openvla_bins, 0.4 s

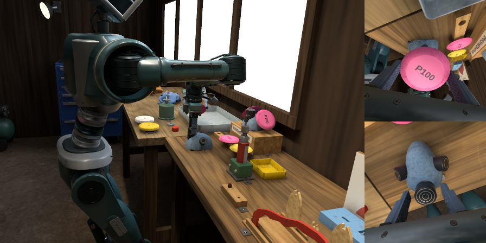R 44 33 1217, -4 96 28, 12 29 -95, 59. L 67 -60 1348, 7 82 -57, 94 -24 -23, 89. Base. Camera 466, 4 -96 -29

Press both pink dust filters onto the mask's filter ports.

128 119 125 128 128 128 138 128 128 128 128 128 128 184 128 128 128
